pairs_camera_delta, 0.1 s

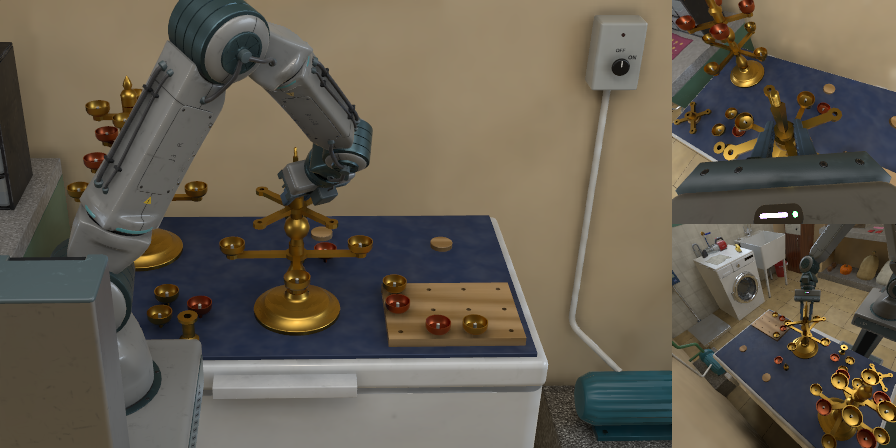R -67 -48 1671, -38 32 87, 86 -23 46, 26. Base. Camera 1019, 1 -87 -49

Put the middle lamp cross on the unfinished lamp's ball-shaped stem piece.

position x=+0 y=+3 z=+2 rotation rx=+0.0 ry=-0.1 rz=+0.0 grip=-26 | base forward=+0 left=+0 turn_left=+0.0
